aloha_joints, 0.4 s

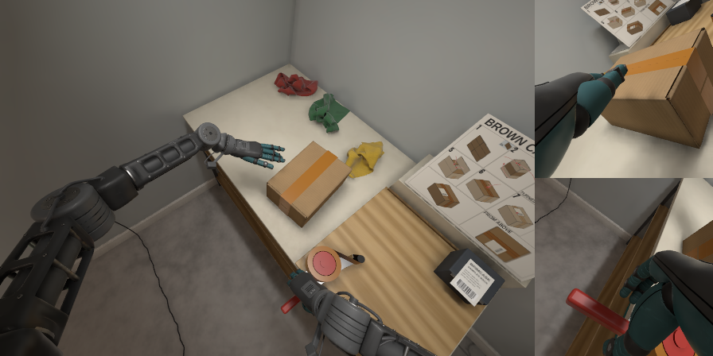R joints 5 48 -59 141 17 -77 26, 225 -92 902, -16 -17 -97, 67 70 -24, 57, tips 15 10 125, 21 83 125, 4 83 125, -12 85 122. L joints 60 34 -78 64 123 -47 -75, 618 111 928, 6 -27 -96, -23 93 -28, 17, tips 56 -104 75, 26 -141 100, -1 -130 121, -18 -145 97. Torso joints 452. Base. Head 10 62. Camera 223 11 1598, 46 8 -88, 17 -98 0
[1.049, 0.600, -1.358, 1.117, 2.152, -0.814, -1.310, 0.18, 0.056, -0.104, 0.075, 0.026, -0.141, 0.100, -0.001, -0.130, 0.121, -0.018, -0.145, 0.097, 0.083, 0.840, -1.037, 2.467, 0.294, -1.352, 0.453, 0.60, 0.015, 0.010, 0.125, 0.021, 0.083, 0.125, 0.004, 0.083, 0.125, -0.012, 0.085, 0.122, 0.452, 0.000, 0.000, 0.000, 0.174, 1.082]

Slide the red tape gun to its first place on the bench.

[1.098, 0.642, -1.314, 1.011, 2.203, -0.967, -1.383, 0.29, 0.055, -0.104, 0.074, 0.027, -0.144, 0.096, 0.005, -0.153, 0.103, -0.018, -0.146, 0.096, -0.045, 1.024, -0.988, 2.437, 0.155, -0.922, 0.509, 0.51, 0.015, 0.014, 0.124, 0.021, 0.080, 0.125, 0.004, 0.081, 0.125, -0.013, 0.082, 0.122, 0.452, 0.000, 0.000, 0.000, 0.174, 1.082]
